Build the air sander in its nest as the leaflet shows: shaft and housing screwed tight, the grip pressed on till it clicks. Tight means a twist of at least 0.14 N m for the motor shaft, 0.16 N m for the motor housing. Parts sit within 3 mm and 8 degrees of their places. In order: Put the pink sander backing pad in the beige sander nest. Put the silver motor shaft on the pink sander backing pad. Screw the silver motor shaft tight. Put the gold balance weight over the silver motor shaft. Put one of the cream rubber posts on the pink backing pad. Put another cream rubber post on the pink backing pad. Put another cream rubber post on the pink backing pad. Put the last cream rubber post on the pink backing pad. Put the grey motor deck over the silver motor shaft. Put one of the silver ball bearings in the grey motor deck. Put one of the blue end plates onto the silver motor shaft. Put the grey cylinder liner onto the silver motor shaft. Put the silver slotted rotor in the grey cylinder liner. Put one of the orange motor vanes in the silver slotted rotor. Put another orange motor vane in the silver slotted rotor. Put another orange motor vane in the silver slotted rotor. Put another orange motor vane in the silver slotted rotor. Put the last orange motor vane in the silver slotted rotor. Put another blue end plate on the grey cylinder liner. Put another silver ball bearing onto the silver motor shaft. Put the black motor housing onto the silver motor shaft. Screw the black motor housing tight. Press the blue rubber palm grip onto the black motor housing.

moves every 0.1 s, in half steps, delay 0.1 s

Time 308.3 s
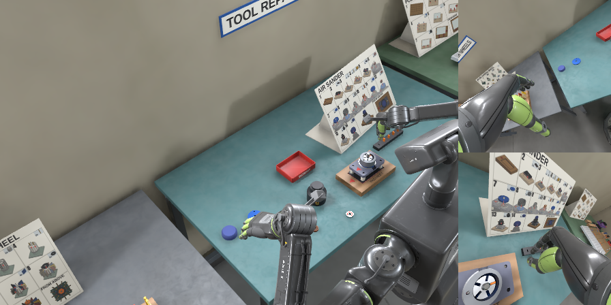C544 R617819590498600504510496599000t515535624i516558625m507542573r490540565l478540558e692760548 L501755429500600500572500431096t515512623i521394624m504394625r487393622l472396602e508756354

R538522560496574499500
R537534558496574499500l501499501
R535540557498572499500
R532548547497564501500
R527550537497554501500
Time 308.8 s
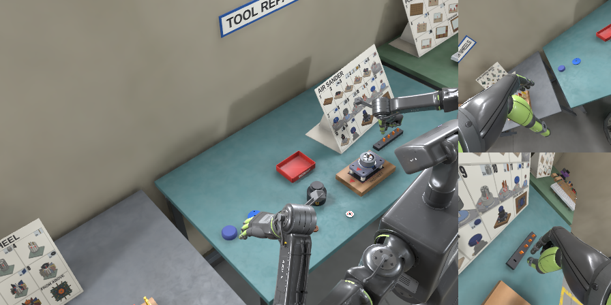C544 R628830607500600501574499567000t515535624i516558625m506543574r490540566l479539560e675757558 L501755429500600500572500431096t515512623i521394624m504394625r487393622l472396602e508756354

R517546523497538501500
R509536512500526500500
R504518501
R501504498500504500500
hold
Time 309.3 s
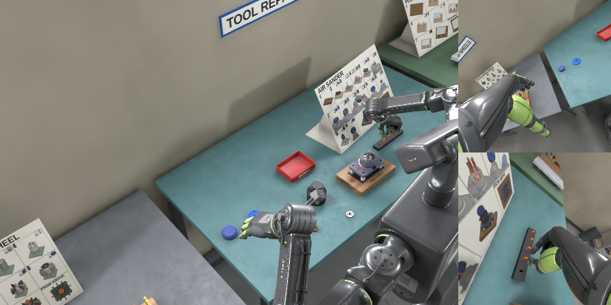C544 R630839611500600500587500549000t515535624i516558625m506543574r490540566l479539560e668760561 L501755429500600500572500431096t515512623i521394624m504394625r487393622l472396602e508756354

hold
R500510500500498500500t500497500i499503500
R502522501502496501500
R503526499i499503500
R503524499
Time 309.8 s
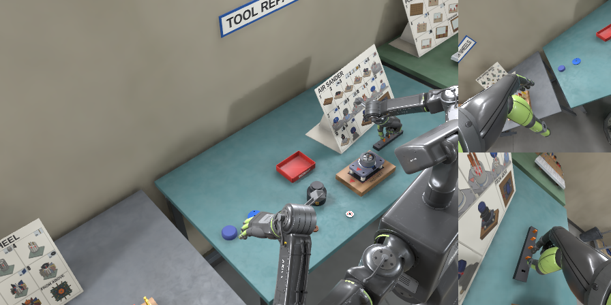C544 R630843611500600500586500551004t515533624i516560625m506543574r490540566l479539560e667761561 L501755429500600500572500431096t515512623i521394624m504394625r487393622l472396602e508756354

R501514498
hold
hold
hold
Rt500506500i500496500
R501498498500502500500
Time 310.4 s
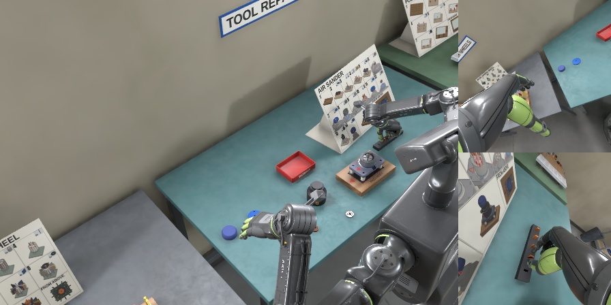C544 R630845611500600500586500551003t515533625i516560625m506543574r490540566l479539560e666762561 L501755429500600500572500431096t515512623i521394624m504394625r487393622l472396602e508756354

Rt500506500i501496500
R501498498500500500500t500505500i501496500
Rt500505500i501496500
R503496499t500500499i500496500
Rt500504499i500498499
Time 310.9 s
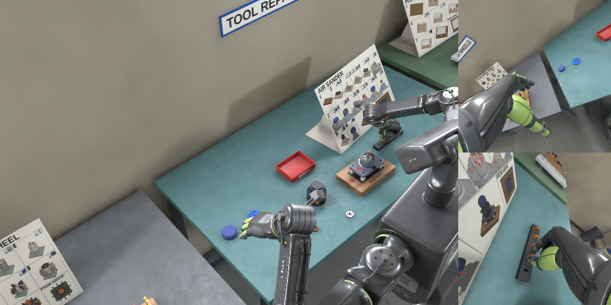C544 R630845611500600500586500550000t515539625i517555626m506543574r490540566l479539560e666762561 L501755429500600500572500431096t515512623i521394624m504394625r487393622l472396602e508756354

Rt501509497i501494497m500500498r500501498l500500498
Rt501510497m501500497r500500497
Ri501494498r500500497l501500497
Rm500500497r500500497
Ri501493498m500500497r500500497l501501497
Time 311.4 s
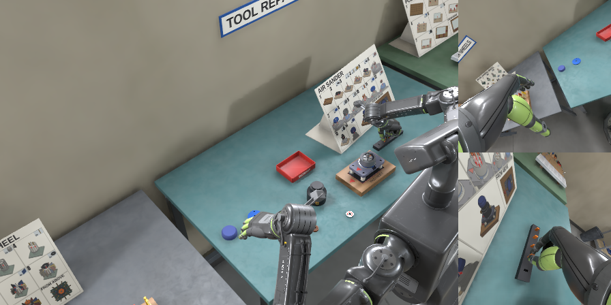C544 R630845611500600500586500550000t515541624i517555625m507543571r490540562l479539557e666762561 L501755429500600500572500431096t515512623i521394624m504394625r487393622l472396602e508756354

R503496499t501507498m500500497r500500497
R503484499
R501466498m500500497r500501498l500500498
R499446496
R494432492500504500500e508474496
